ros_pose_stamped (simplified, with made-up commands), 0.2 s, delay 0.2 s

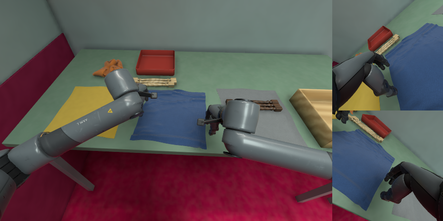R 469 -168 58, 0 1 -100, 100 -8 0, 32, tips 17 22 124, 26 71 125, 6 71 125, -15 71 121. L 565 98 72, 0 -1 -100, -100 6 0, 68, tips 16 -5 124, 27 -89 125, 6 -89 125, -16 -89 121. Base. Head 0 49. Camera 128 0 537, 66 0 -75, 0 -100 0
right_pose: {position: {x: 0.4686, y: -0.1678, z: 0.0585}, orientation: {x: -0.734, y: -0.680, z: -0.002, w: 0.004}}
right_gripper: {position: 0.0323}
right_thumb: {thumb_x: 0.0170, thumb_y: 0.0223, thumb_z: 0.1237}
right_index: {index_x: 0.0257, index_y: 0.0710, index_z: 0.1246}
right_middle: {middle_x: 0.0056, middle_y: 0.0712, middle_z: 0.1247}
right_ring: {ring_x: -0.0147, ring_y: 0.0710, ring_z: 0.1209}
left_pose: {position: {x: 0.5655, y: 0.0984, z: 0.0720}, orientation: {x: 0.684, y: -0.729, z: 0.004, w: 0.004}}
left_gripper: {position: 0.0678}
left_thumb: {thumb_x: 0.0165, thumb_y: -0.0049, thumb_z: 0.1237}
left_index: {index_x: 0.0274, index_y: -0.0892, index_z: 0.1246}
left_middle: {middle_x: 0.0056, middle_y: -0.0893, middle_z: 0.1246}
left_ring: {ring_x: -0.0164, ring_y: -0.0893, ring_z: 0.1213}
base: {forward: 0.0000, left: 0.0000, turn_left: 0.000}
head: {pan: 0.002, tilt: 0.849}

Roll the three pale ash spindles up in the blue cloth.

right_pose: {position: {x: 0.4724, y: -0.1928, z: 0.0643}, orientation: {x: -0.734, y: -0.679, z: -0.001, w: 0.005}}
right_gripper: {position: 0.0325}
right_thumb: {thumb_x: 0.0170, thumb_y: 0.0217, thumb_z: 0.1238}
right_index: {index_x: 0.0258, index_y: 0.0702, index_z: 0.1253}
right_middle: {middle_x: 0.0056, middle_y: 0.0714, middle_z: 0.1248}
right_ring: {ring_x: -0.0146, ring_y: 0.0710, ring_z: 0.1208}
left_pose: {position: {x: 0.6536, y: 0.0880, z: 0.0740}, orientation: {x: 0.689, y: -0.724, z: 0.011, w: 0.003}}
left_gripper: {position: 0.0697}
left_thumb: {thumb_x: 0.0166, thumb_y: -0.0038, thumb_z: 0.1237}
left_index: {index_x: 0.0273, index_y: -0.0900, index_z: 0.1245}
left_middle: {middle_x: 0.0056, middle_y: -0.0902, middle_z: 0.1246}
left_ring: {ring_x: -0.0163, ring_y: -0.0905, ring_z: 0.1212}
head: {pan: 0.003, tilt: 0.848}
